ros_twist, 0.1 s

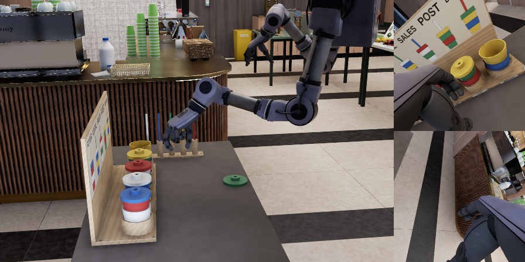R 420 -300 335, -13 -28 -95, 99 -9 -11, 96, tips 15 -12 123, 26 105 124, 5 106 125, -16 106 122, -40 102 103. L 494 388 145, 1 1 -100, -77 -64 -1, 43, tips 15 -18 125, 23 -75 125, 5 -76 125, -11 -40 65, -27 -38 59. Base. Camera -201 1726 670, 40 -86 -30, -91 -42 -2

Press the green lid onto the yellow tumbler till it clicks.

right_twist: {linear: {x: 0.000, y: 0.000, z: 0.000}, angular: {x: 0.00, y: 0.00, z: 0.00}}
right_gripper: {position: 0.096}
right_thumb: {thumb_x: 0.000, thumb_y: 0.000, thumb_z: 0.000}
right_index: {index_x: 0.000, index_y: 0.000, index_z: 0.000}
right_middle: {middle_x: 0.000, middle_y: 0.000, middle_z: 0.000}
right_ring: {ring_x: 0.000, ring_y: 0.000, ring_z: 0.000}
right_little: {little_x: 0.000, little_y: 0.000, little_z: 0.000}
left_twist: {linear: {x: -0.199, y: -0.092, z: -0.049}, angular: {x: -0.01, y: 0.00, z: -0.58}}
left_gripper: {position: 0.043}
left_thumb: {thumb_x: 0.000, thumb_y: 0.000, thumb_z: 0.000}
left_index: {index_x: 0.000, index_y: 0.000, index_z: 0.000}
left_middle: {middle_x: 0.000, middle_y: 0.000, middle_z: 0.000}
left_ring: {ring_x: 0.000, ring_y: 0.000, ring_z: 0.000}
left_little: {little_x: 0.000, little_y: 0.000, little_z: 0.000}
cmd_vel: {linear: {x: 0.000, y: 0.000}, angular: {z: 0.00}}
